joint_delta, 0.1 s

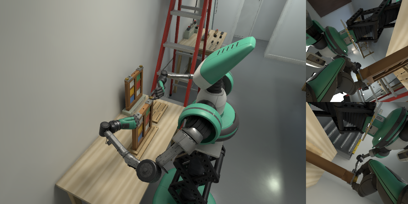R joints 27 61 -34 105 141 -71 -165, 401 -117 334, 45 86 -25, -88 47 0, 8, tips 15 32 123, 16 65 125, 6 45 63, -10 42 56, -22 41 51. L joints 37 50 -36 90 137 -95 -167, 399 128 334, 19 -95 -24, 98 19 1, 8, tips 16 -32 123, 15 -65 125, 7 -46 62, -10 -43 56, -22 -42 51. Torso joints 366. Base. Camera -33 886 1158, 30 -72 -62, -90 -43 5

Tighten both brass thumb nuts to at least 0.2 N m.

R500500499500501499498492t502521492i503478491m500500501r500501500l500500500 L499501501502501501501492t502479492i504524491m500500500r500501500l500500500 B500500500
